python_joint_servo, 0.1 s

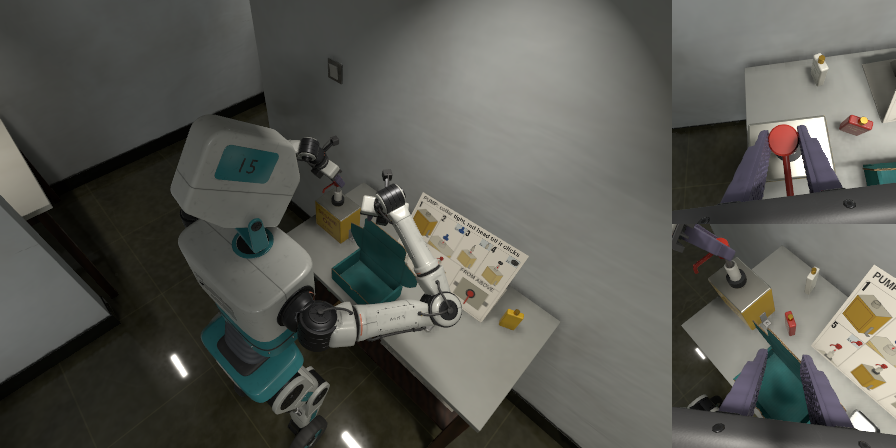R joints 79 37 -49 116 -99 99 -141, 467 -93 357, 36 35 -87, 56 -82 -10, 42. L joints 89 44 -79 106 -113 84 -121, 571 182 275, 50 -3 -86, -5 -100 0, 34. Torso joints 379. Base. Camera -198 -530 1252, 47 44 -76, 68 -73 0
right.servo_j([1.376, 0.652, -0.847, 2.027, -1.725, 1.725, -2.465])
right.gripper.move(0.042)
left.servo_j([1.559, 0.761, -1.380, 1.849, -1.979, 1.474, -2.120])
left.gripper.move(0.034)
torso.move(0.379)
base.move(0.000, 0.000, 0.000)

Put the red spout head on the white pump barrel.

left.servo_j([1.541, 0.764, -1.389, 1.857, -1.998, 1.459, -2.110])
left.gripper.move(0.024)
